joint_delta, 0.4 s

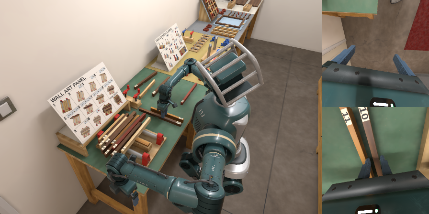R joints 79 56 -90 126 -100 87 -95, 355 -198 49, -1 0 -100, 25 97 0, 28. L joints -2 118 3 104 117 -84 78, 370 448 230, 0 -1 -100, -90 43 0, 110. Torso joints 321. Base. Camera 143 794 1059, 17 -71 -68, -97 -24 1

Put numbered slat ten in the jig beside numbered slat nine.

R472495483483462473493500
